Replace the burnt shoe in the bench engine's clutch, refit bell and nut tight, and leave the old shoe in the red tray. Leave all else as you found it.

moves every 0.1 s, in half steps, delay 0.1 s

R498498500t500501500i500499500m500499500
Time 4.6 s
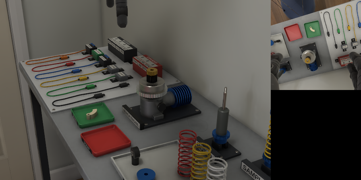C527 R490564481499600500487500599152t500408677i515590678m485590678e483466369

R502502500500506500500t500509500i500491500m500491500
R508510497500514500500t500512500i500488500m500488500
R514518495500522500500t500511499i500489499m500489499
R515522493500528500500t500508499i500490499m500490499e518512497
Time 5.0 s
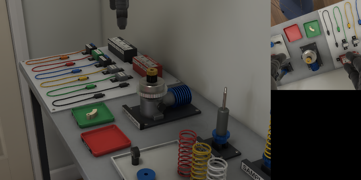C527 R492565481499600500494500600138t500419677i515579679m485579679e484467369

R517522493500530498500t500506500i500489500m500489500e504502496
R517522493500530498500t500506500i500488500m500488500e506504496
R519524492500532500500t500506500i500488500m500488500e520514494
R522524494502532500500t500507500i500488500m500488500
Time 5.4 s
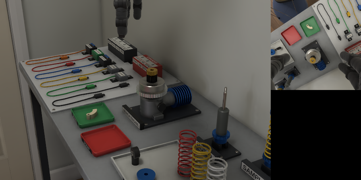C527 R496571479500600499517501599116t500427677i515566678m485566678e486469368

R521524492500532500500t500508500i500488500m500488500
R519522492500530500500t500509500i500490500m500490500
R517522493500530498500t500509500i500495500m500495500
R519522492500530498500t500509500i500497500m500497500
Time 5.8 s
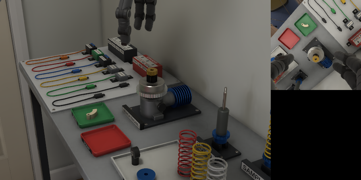C527 R501576478499600500539501592092t500437677i515552678m485552678e493473367

R520524494500530500500t500510500i500498500m500498500
R520524494500532500500t500502500i500495500m500495500e524522496
R519524492500532498500t500515499i500485499m500485499
R517522493500530498500t500504500i500497500m500497500
